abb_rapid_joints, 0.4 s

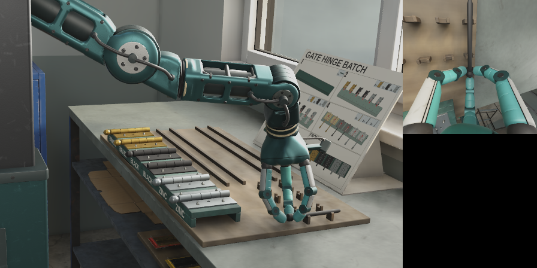R joints 105 54 32 23 -73 97, -73 -573 35, -31 -1 -95, -83 48 26, 16, tips 0 -16 152, 14 8 153, -14 8 153. Torso joints 725. Base. Camera -1002 5 476, 89 -37 -26, -38 -93 5
MoveAbsJ [104.8,53.8,32.2,22.9,-73.0,96.7], vmax, fine, tool0;
g_MoveTo 15.7;
Set_thumb [0.0,-16.2,152.3];
Set_index [13.9,8.0,152.6];
Set_middle [-14.1,8.1,152.9];
Set_torso [724.8];
Set_base [0.0,0.0,0.0];

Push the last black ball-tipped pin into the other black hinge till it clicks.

g_MoveTo 0.0;
Set_thumb [0.0,4.1,141.0];
Set_index [-11.7,-7.1,134.5];
Set_middle [12.2,-6.8,134.5];
